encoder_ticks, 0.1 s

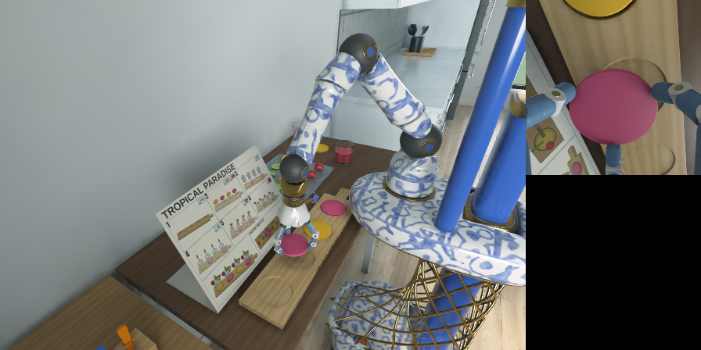R joints -34 36 27 113 -26 37 -57, 298 354 65, 0 0 -100, -71 71 0, 83, tips 0 -50 146, 43 25 146, -42 25 146. Torso joints 592. Base. Camera 2 929 691, 48 -71 -52, -84 -54 -4
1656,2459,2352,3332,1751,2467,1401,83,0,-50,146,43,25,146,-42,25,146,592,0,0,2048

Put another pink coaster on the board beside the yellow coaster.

1616,2477,2333,3350,1730,2427,1443,68,0,-43,146,35,20,145,-34,19,145,592,0,0,2048
